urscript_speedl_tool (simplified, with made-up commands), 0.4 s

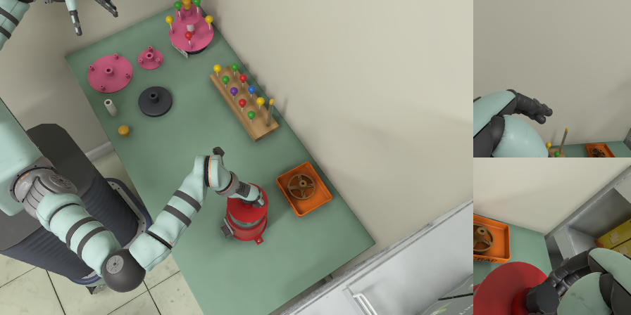R 25 1095 340, -1 100 -1, 96 1 -26, 31, tips 15 18 105, 18 61 105, 4 62 105. L -346 811 706, 51 53 -68, -81 2 -59, 81, tips 13 10 103, 18 -89 104, 3 -89 105. Camera 1335, 0 92 39, 100 0 0

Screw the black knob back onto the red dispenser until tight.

right: speedl(in_tool([0.004, -0.004, 0.001, 0.00, -0.02, -2.06]), a=5)
right: rq_move(147)
right: set_thumb([0.000, -0.002, -0.002])
right: set_index([0.000, 0.004, 0.000])
right: set_middle([0.000, -0.002, 0.000])
left: speedl(in_tool([-0.002, -0.003, -0.002, 0.00, 0.00, 0.00]), a=5)
left: rq_move(0)
left: set_thumb([0.000, 0.000, 0.000])
left: set_index([0.000, 0.000, 0.000])
left: set_middle([0.000, 0.000, 0.000])
